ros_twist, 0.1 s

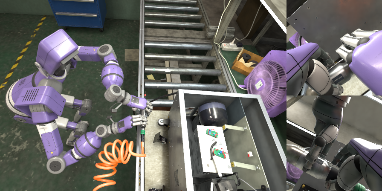R 639 -235 872, 93 18 -32, 33 0 95, 36, tips 15 22 124, 21 73 125, 4 72 125, -13 72 121. L 645 -182 869, 34 1 -94, -94 10 -34, 35, tips 15 -21 124, 20 -71 125, 4 -71 125, -13 -71 121. Camera 599 -615 1689, 4 56 -83, 100 0 5

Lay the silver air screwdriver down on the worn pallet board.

right_twist: {linear: {x: 0.000, y: 0.000, z: 0.000}, angular: {x: 0.00, y: 0.00, z: 0.00}}
right_gripper: {position: 0.021}
right_thumb: {thumb_x: 0.000, thumb_y: 0.000, thumb_z: 0.000}
right_index: {index_x: 0.000, index_y: 0.000, index_z: 0.000}
right_middle: {middle_x: 0.000, middle_y: 0.000, middle_z: 0.000}
right_ring: {ring_x: 0.000, ring_y: 0.000, ring_z: 0.000}
left_twist: {linear: {x: 0.000, y: 0.000, z: 0.000}, angular: {x: 0.00, y: 0.00, z: 0.00}}
left_gripper: {position: 0.019}
left_thumb: {thumb_x: 0.000, thumb_y: 0.000, thumb_z: 0.000}
left_index: {index_x: 0.000, index_y: 0.000, index_z: 0.000}
left_middle: {middle_x: 0.000, middle_y: 0.000, middle_z: 0.000}
left_ring: {ring_x: 0.000, ring_y: 0.000, ring_z: 0.000}
